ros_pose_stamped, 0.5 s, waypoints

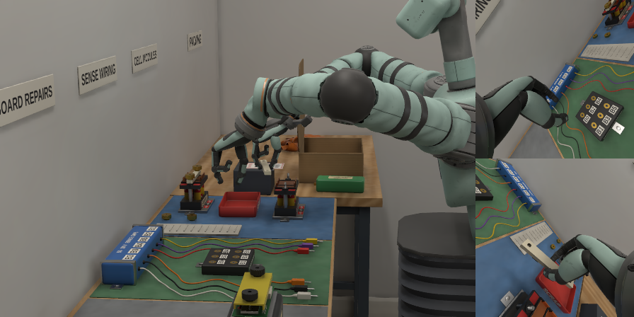R 533 -168 150, 1 1 -100, 97 23 2, 6, tips 13 26 103, 14 53 104, 6 37 53. L 543 197 201, 0 0 -100, -99 17 0, 16, tips 12 -19 104, 13 -59 105, 5 -36 62. Base. Camera 174 1765 588, 21 -95 -21, -98 -21 -2
right_pose: {position: {x: 0.5333, y: -0.1680, z: 0.1500}, orientation: {x: 0.619, y: 0.785, z: 0.007, w: 0.004}}
right_gripper: {position: 0.0064}
right_thumb: {thumb_x: 0.0131, thumb_y: 0.0263, thumb_z: 0.1034}
right_index: {index_x: 0.0141, index_y: 0.0532, index_z: 0.1038}
right_middle: {middle_x: 0.0056, middle_y: 0.0374, middle_z: 0.0530}
left_pose: {position: {x: 0.5431, y: 0.1975, z: 0.2008}, orientation: {x: -0.645, y: 0.764, z: 0.001, w: 0.001}}
left_gripper: {position: 0.0161}
left_thumb: {thumb_x: 0.0123, thumb_y: -0.0192, thumb_z: 0.1040}
left_index: {index_x: 0.0130, index_y: -0.0594, index_z: 0.1049}
left_middle: {middle_x: 0.0054, middle_y: -0.0363, middle_z: 0.0622}
base: {forward: 0.0000, left: 0.0000, turn_left: 0.000}

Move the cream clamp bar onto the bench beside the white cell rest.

right_pose: {position: {x: 0.5331, y: -0.1680, z: 0.1501}, orientation: {x: 0.619, y: 0.785, z: 0.007, w: 0.004}}
right_gripper: {position: 0.0000}
right_thumb: {thumb_x: 0.0132, thumb_y: 0.0313, thumb_z: 0.1028}
right_index: {index_x: 0.0137, index_y: 0.0488, index_z: 0.1034}
right_middle: {middle_x: 0.0056, middle_y: 0.0365, middle_z: 0.0557}
left_pose: {position: {x: 0.5431, y: 0.1977, z: 0.2007}, orientation: {x: -0.646, y: 0.763, z: 0.001, w: 0.000}}
left_gripper: {position: 0.0163}
left_thumb: {thumb_x: 0.0125, thumb_y: -0.0198, thumb_z: 0.1041}
left_index: {index_x: 0.0130, index_y: -0.0585, index_z: 0.1049}
left_middle: {middle_x: 0.0054, middle_y: -0.0364, middle_z: 0.0624}
base: {forward: 0.0000, left: 0.0000, turn_left: 0.057}
